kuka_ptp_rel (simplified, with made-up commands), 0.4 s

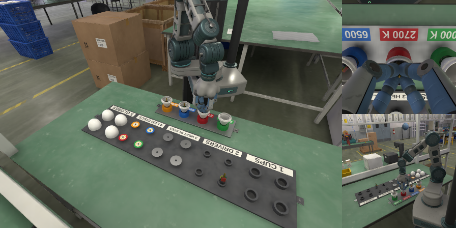R joints 91 -108 6 130 0 44 3, 331 -86 76, 0 0 -100, 97 23 0, 2, tips 0 -9 158, 11 0 158, 0 11 158, -11 0 158. Torso joints 538. Base. Camera 926 -265 575, -75 3 -66, 7 100 -3

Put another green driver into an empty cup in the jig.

PTP_REL {A1 -0.66, A2 0.66, A3 -2.68, A4 -1.78, A5 0.00, A6 4.48, A7 0.00}
GRIP(27.4)
SET_thumb({thumb_x 0.0, thumb_y -16.5, thumb_z -0.7})
SET_index({index_x 12.8, index_y 0.0, index_z -0.7})
SET_middle({middle_x 0.0, middle_y 12.8, middle_z -0.6})
SET_ring({ring_x -15.4, ring_y 0.0, ring_z -0.6})
